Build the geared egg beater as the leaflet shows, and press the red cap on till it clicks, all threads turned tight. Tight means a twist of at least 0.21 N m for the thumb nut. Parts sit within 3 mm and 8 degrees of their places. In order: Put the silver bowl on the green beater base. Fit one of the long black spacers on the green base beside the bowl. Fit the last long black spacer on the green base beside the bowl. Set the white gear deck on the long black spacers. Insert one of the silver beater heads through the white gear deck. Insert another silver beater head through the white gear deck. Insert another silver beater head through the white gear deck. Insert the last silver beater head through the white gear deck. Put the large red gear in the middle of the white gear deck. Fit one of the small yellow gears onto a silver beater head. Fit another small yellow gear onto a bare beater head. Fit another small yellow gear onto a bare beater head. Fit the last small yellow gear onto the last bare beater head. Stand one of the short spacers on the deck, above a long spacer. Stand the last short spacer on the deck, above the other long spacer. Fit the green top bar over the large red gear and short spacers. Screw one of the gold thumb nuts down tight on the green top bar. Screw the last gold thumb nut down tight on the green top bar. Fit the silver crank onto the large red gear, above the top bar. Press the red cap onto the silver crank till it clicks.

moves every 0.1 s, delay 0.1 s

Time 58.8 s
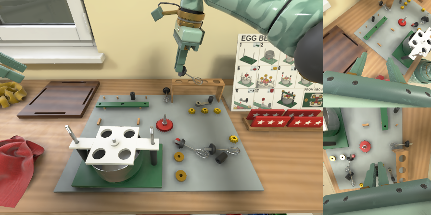C542 R511555360482598497486500599007e556518301 L409549341554579530548501412050e366539262 E500542

R470486480494489513500
R468490475494489514500
R466494472494489514500
R465496470493489514500
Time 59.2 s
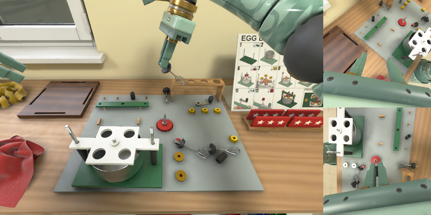C542 R497550351464592485469504595007e555520302 L409549341554579530548501412050e366539262 E500542

R464497469493489513500
R464498468493490513500
R465497468493490514500
R466497469493489514500
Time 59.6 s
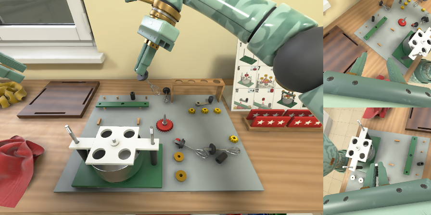C542 R481549338450581469453505588007e553527303 L409549341554579530548501412050e367539262 E500542

R468497468493489514500
R470496467493490513500
R474496465492490513500
R479496462492489513500
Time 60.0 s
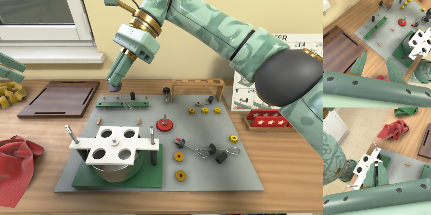C542 R467547324442566453439503579007e549535304 L409549341554579530548501412050e367539262 E500542

R487496459491489512500e497530500
R494497457490489510500
R498503462491490509500
R500509469493492507500
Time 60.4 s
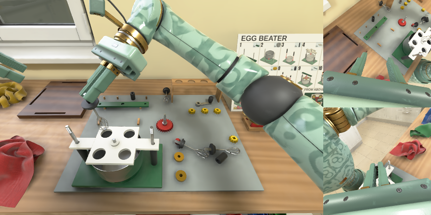C542 R461547307441549436427501568007e548548303 L409549341554579530548501412050e366539262 E500542

R501507482496496504500
hold
hold
R500500500
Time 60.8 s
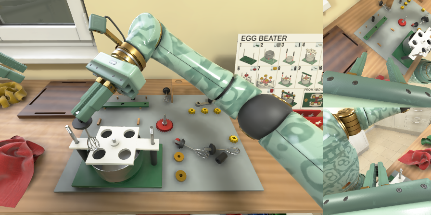C542 R461549301442542430423500564007e549553303 L409549341554579530548501412050e366539262 E500542

hold
hold
hold
R500500500
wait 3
R502505497501500500500
R503511496502499500500
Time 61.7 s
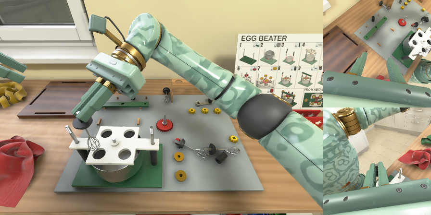C542 R461550301442542430423500564007e550553303 L409549341554579530548501412050e366539262 E500542

R502511497
R501510498
R500516499
R500525500
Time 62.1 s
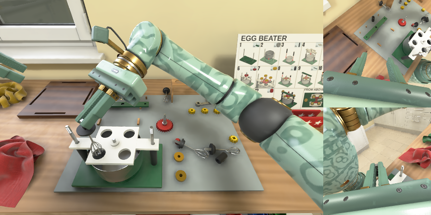C542 R462555300443543431423499563007e551557302 L409549341554579530548501412050e367539262 E500542

R500532500
R500535499
R501531499
R501525500
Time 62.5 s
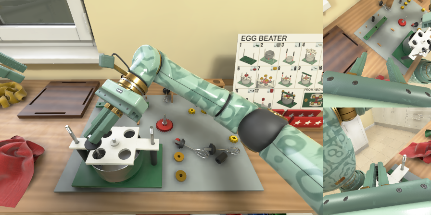C542 R462569300443543430422499563007e552564300 L409549341554579530548501412050e366539262 E500542

R500517500
R500510499
R500504499
hold
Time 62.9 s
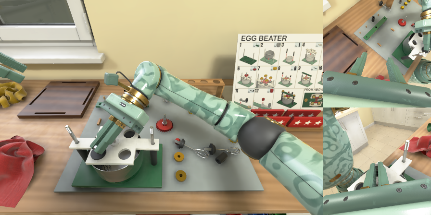C542 R462576300443543430422499563007e552566300 L409549341554579530548501412050e366539262 E500542

hold
R500500500500500500519
hold
hold
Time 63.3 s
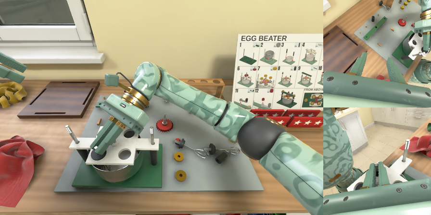C542 R462576300443543430422499563026e552566300 L409549341554579530548501412050e366539262 E500542

hold
hold
hold
hold
R501485503501502499500
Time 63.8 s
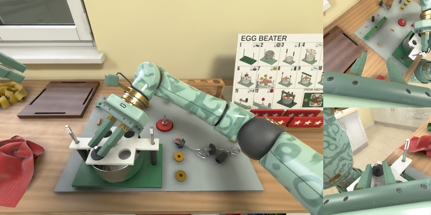C542 R462576300443543430422499563026e552566300 L409549341554579530548501412050e366539262 E500542

R502474508502504497500
R504481518505508494500
R506495528507513492500
R509501530507515491500
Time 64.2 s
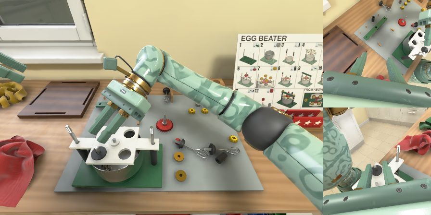C542 R463569308439553441431501572026e555559302 L409549341554578530548501412050e367539262 E500542

R513502527507515491500e514492503
R517502523506514490500e518494501
R521502520505514489500
R525502518505515489500
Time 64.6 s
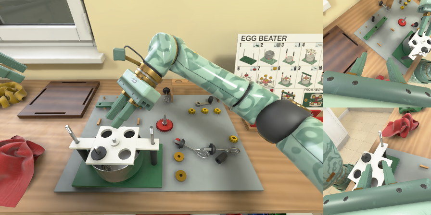C542 R471570319437566460449503586026e563555303 L409549341554579530548500412050e366539262 E500542

R527502516505515489500
R529502513504514488500
R530502512504514488500
R531502511504514488500
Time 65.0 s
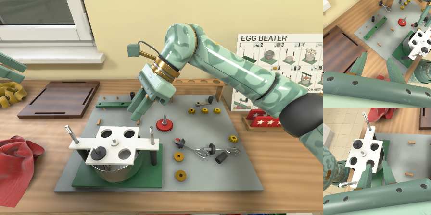C542 R483571325443579478470504595026e574551302 L409549341554578530548501412050e366539262 E500542

R532503510503514488500
R531504508502514488500
R529506506502514488500
R528508503502514487500
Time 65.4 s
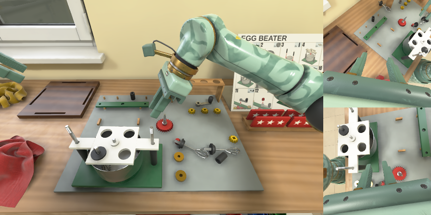C542 R497573328454589493492504600026e582546300 L409549341554579530548501412050e366539262 E500542

R527510501501514487500
R525513498500514488500
R524516496500514488500
R522518494499514487500
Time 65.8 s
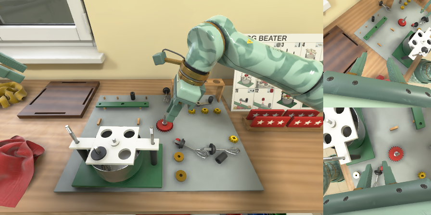C542 R508579328471596501514503599026e588543298 L409549341554579530548501412050e366539262 E500542

R521519491498515487500
R519521489498515488500
R518523487498514488500
R517524486497514488500
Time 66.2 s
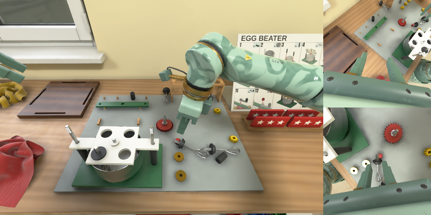C542 R516588323489599503537502593026e589543298 L409549341554579530548501412050e366539262 E500542

R516522486497513489500
R510513491498508493500
hold
R500500499
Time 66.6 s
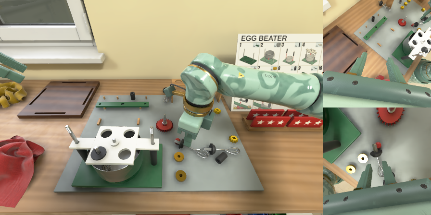C542 R521594320500600500548500587026e589544298 L409549341554579530548501412050e366539262 E500542

hold
R500501500
R499510501500500501500
R498519503500500502500
R499522502
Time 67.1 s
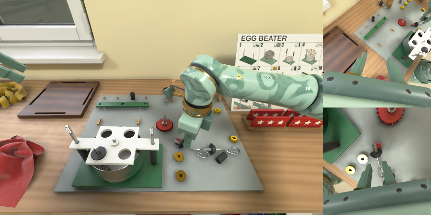C542 R520598320499600500548500588026e589547298 L409549341554579530548501412050e366539262 E500542

R500520500
R500514500
R500508500
hold
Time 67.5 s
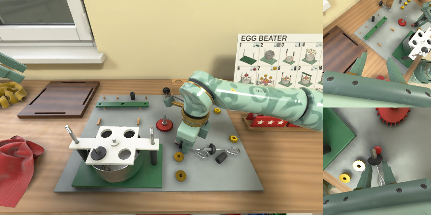C542 R520605321498600500548501588026e589551297 L409549341554579530548501412050e366539262 E500542

R500500499
R500499499501500500474
hold
hold
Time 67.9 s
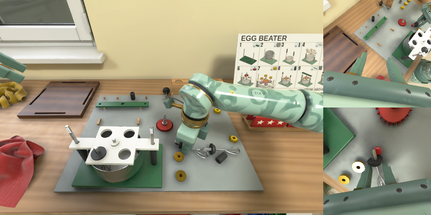C542 R520606320498600501548500588009e589552297 L409549341554579530548501412050e366539262 E500542

hold
hold
hold
R500490500
R500480500500499500500
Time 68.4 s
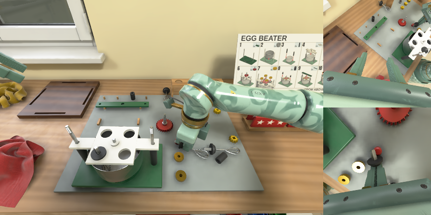C542 R520604321498600501548500588003e589551297 L409549341554579530548501412050e366539262 E500542

R500470499500494500500
R501463499500489500500
R501458499500485500500
R500456499499483499500
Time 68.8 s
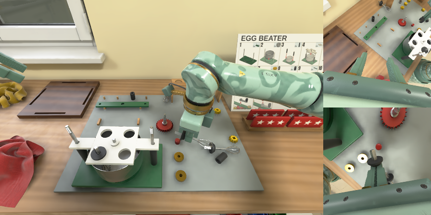C542 R520589321498600501535500594003e590541298 L409549341554579530548501412050e366539262 E500542

R500454500499482499500
R501455501500482500500
R503459503500482500500
R506463506500482500500
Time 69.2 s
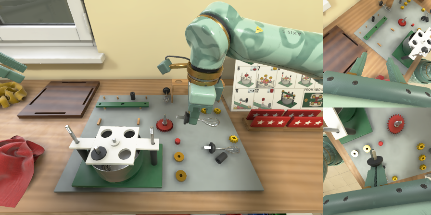C542 R521570321498600500508500600003e588527297 L409549341554579530548501412050e366539262 E500542

R511471513500481500500
R516481518501481500500
R518498520501482499500
R517513519500482499500
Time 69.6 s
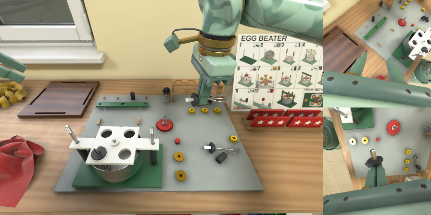C542 R527562328499600500480500598003e590520295 L409549341554579530548501412050e366539262 E500542

R513526514500482500500
R508535508501482500500
R504540504501482500500
R501543501500482500500
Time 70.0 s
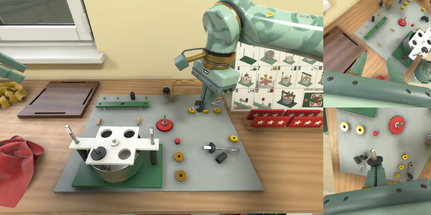C542 R531576333499600499454500589003e592527295 L409549341554579530548501412050e366539262 E500542

R500544499500482500500
R500544499501482500500
R500540499501486501500
R500534499500491501500
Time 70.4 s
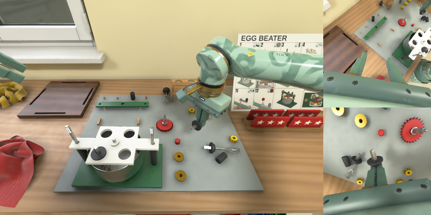C542 R531595333500600499433500575003e593537296 L409549341554579530548501412050e366539262 E500542

R500519499500496500500
hold
R500499499
hold
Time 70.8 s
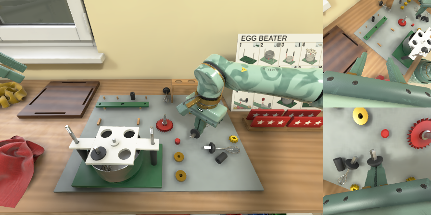C542 R531601333500600499431500572003e593539296 L409549341554579530548501412050e366539262 E500542

R500501500
R501507502
R501513504501499500500
R501513503
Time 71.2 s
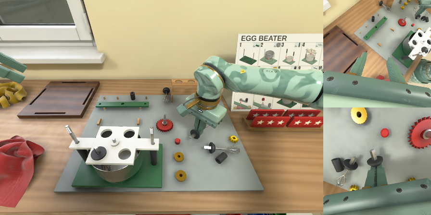C542 R531604333500600499430500572003e593541296 L409549341554579530548501412050e366539262 E500542

R500508501
R500503500
hold
hold
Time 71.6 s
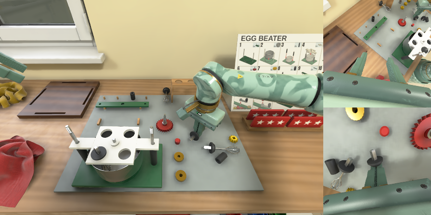C542 R532606334500600500430500572003e593542297 L409549341554579530548501412050e366539262 E500542

hold
R500501499500501500523
hold
hold
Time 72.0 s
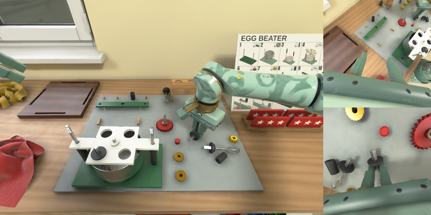C542 R531606334500600500431500572026e593543296 L409549341554579530548501412050e366539262 E500542

hold
hold
hold
R500487499
R499475498501500499504
